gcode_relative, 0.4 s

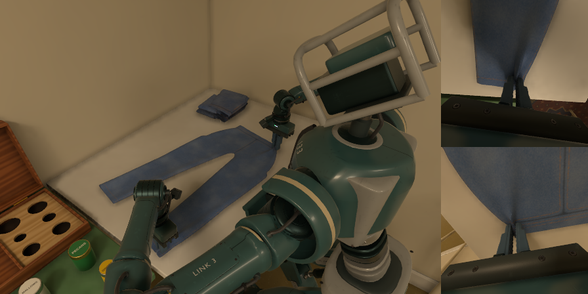R 359 -260 797, 0 1 -100, 100 -4 0, 8. L 327 346 796, 0 0 -100, -100 1 0, 7. Base. Camera -88 558 1465, 54 -59 -60, -73 -68 1

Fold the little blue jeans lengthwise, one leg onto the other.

T1 G91 G1 X3.2 Y0.1 Z18.6 A0.1 B0.2 C0.0 S5.5
T2 G91 G1 X6.0 Y-0.8 Z31.4 A0.0 B0.2 C-0.3 S5.8
